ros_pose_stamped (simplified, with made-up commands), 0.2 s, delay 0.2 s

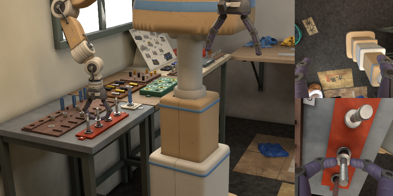R 131 -368 29, 0 0 -100, -29 96 0, 21, tips 0 -20 130, 0 18 131. L 294 285 415, 0 0 -100, 0 -100 0, 126, tips 0 75 146, 0 -74 147. Base. Camera 1383 713 641, -79 -53 -30, -54 84 -3
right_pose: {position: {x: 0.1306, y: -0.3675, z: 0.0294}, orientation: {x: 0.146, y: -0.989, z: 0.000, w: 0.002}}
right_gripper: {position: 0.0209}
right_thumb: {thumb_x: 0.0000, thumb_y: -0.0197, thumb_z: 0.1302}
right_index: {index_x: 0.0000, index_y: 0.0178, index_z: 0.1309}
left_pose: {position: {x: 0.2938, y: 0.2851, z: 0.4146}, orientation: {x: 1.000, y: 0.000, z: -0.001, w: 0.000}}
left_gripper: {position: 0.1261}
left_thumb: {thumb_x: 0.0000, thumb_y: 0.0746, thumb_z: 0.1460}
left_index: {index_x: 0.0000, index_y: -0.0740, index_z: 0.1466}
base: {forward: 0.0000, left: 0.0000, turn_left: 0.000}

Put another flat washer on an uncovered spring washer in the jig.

right_pose: {position: {x: 0.1306, y: -0.3675, z: 0.0110}, orientation: {x: 0.146, y: -0.989, z: 0.000, w: 0.001}}
right_gripper: {position: 0.0063}
right_thumb: {thumb_x: 0.0000, thumb_y: -0.0163, thumb_z: 0.1287}
right_index: {index_x: 0.0000, index_y: 0.0125, index_z: 0.1289}
left_pose: {position: {x: 0.2937, y: 0.2849, z: 0.4147}, orientation: {x: 1.000, y: 0.000, z: 0.000, w: 0.000}}
